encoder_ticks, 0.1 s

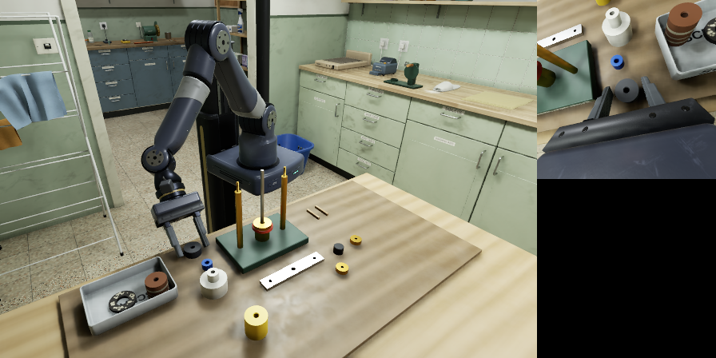R joints 77 46 87 65 45 68, 319 -485 850, 69 -14 -71, -21 -98 -1, 54. Torso joints 436. Base. Camera 849 -804 1360, -59 65 -48, 73 68 1
2923,2576,3043,2782,2562,2818,54,436,0,0,2048

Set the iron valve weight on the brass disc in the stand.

2924,2575,3043,2781,2563,2819,31,436,0,0,2048
